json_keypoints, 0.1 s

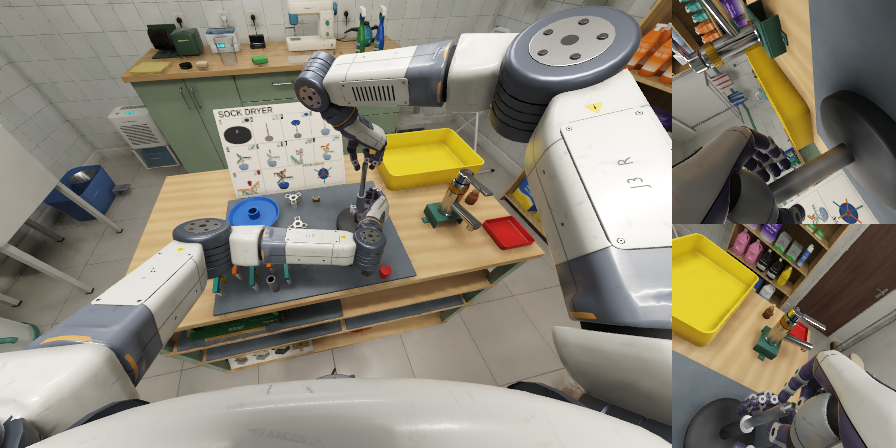R 594 -93 253, 0 0 -100, 4 -100 0, 11, tips 15 29 124, 15 65 126, 6 43 72, -10 41 63, -22 39 56. L 589 -94 119, 86 41 -28, -41 91 7, 40, tips 15 -19 124, 21 -75 126, 4 -75 125, -13 -75 122, -28 -76 110. Camera 126 -2 602, 63 -2 -78, -4 -100 0
{"right": {"points": [594.0, -92.4, 372.7, 593.7, -77.5, 252.6, 595.0, -108.1, 252.7], "thumb": [14.8, 28.8, 124.3], "index": [15.4, 65.5, 125.6], "middle": [6.2, 43.4, 72.1], "ring": [-9.8, 41.2, 62.7], "little": [-21.7, 38.9, 56.4]}, "left": {"points": [485.3, -143.9, 153.5, 576.6, -66.8, 121.3, 601.5, -121.5, 117.3], "thumb": [15.1, -19.4, 124.5], "index": [20.6, -74.8, 125.5], "middle": [3.6, -74.5, 125.4], "ring": [-12.7, -74.8, 121.6], "little": [-27.9, -76.4, 109.6]}}

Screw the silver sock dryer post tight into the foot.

{"right": {"points": [593.9, -93.6, 372.7, 587.9, -79.9, 252.6, 600.9, -107.8, 252.7], "thumb": [14.5, 28.2, 124.4], "index": [14.6, 65.5, 125.5], "middle": [6.7, 43.8, 73.5], "ring": [-9.8, 41.2, 64.7], "little": [-21.4, 39.0, 57.5]}, "left": {"points": [484.9, -144.2, 153.7, 576.2, -67.0, 121.6, 601.2, -122.0, 117.6], "thumb": [15.0, -19.5, 124.5], "index": [20.6, -74.9, 125.5], "middle": [3.6, -75.1, 125.4], "ring": [-12.6, -74.8, 121.6], "little": [-27.8, -76.5, 109.6]}}
